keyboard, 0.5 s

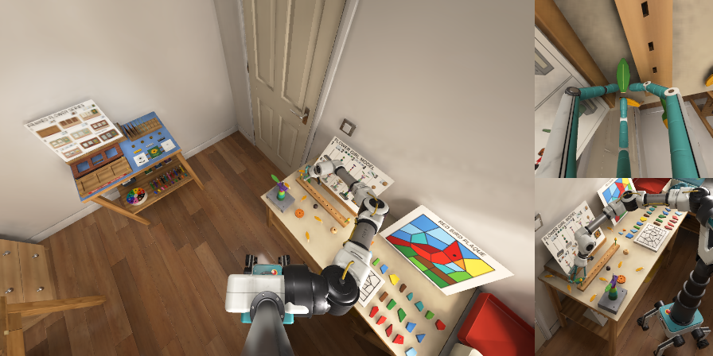R 286 1133 666, -12 92 38, -97 -20 17, 24, tips 0 -18 199, 16 9 199, -17 9 200. Base. Camera 1156, 0 87 49, 100 0 0

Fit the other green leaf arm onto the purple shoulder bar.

> x10 thumb 0 7 -1 index -6 -4 0 middle 6 -4 0
